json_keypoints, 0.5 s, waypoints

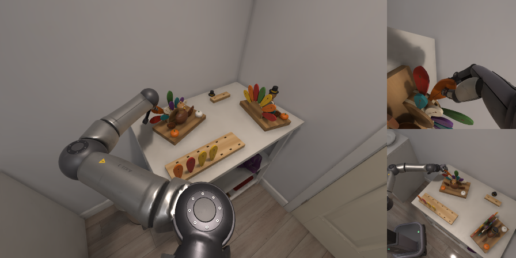R 382 -633 994, -21 -52 -83, 90 -43 4, 1, tips 13 31 105, 20 45 106, 6 45 106, -8 36 46. Base. Head -78 45. Camera 68 -82 1455, 15 -69 -71, -98 -21 0
{"arm": {"points": [407.6, -570.6, 1093.2, 373.0, -628.5, 993.4, 391.9, -637.5, 994.3], "thumb": [13.5, 31.3, 104.7], "index": [20.3, 44.8, 105.8], "middle": [6.0, 44.9, 105.8], "ring": [-8.4, 35.9, 46.5]}, "base": [0.0, 0.0, 0.000], "head": [-1.357, 0.785]}

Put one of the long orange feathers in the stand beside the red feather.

{"arm": {"points": [403.4, -579.8, 1083.8, 369.3, -638.0, 984.0, 387.3, -646.5, 984.9], "thumb": [12.9, 47.4, 98.7], "index": [17.8, 35.6, 102.0], "middle": [4.8, 36.7, 101.8], "ring": [-8.4, 35.0, 47.2]}}
